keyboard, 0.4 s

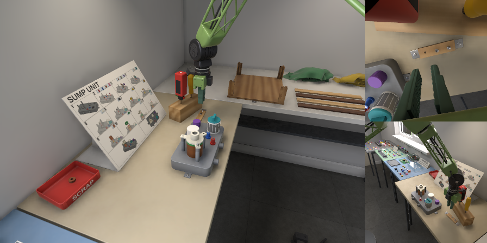R 79 455 883, 0 100 -1, 34 1 94, 19. Camera 546, -1 53 85, 100 2 0

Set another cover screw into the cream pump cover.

> d3 f54 w26
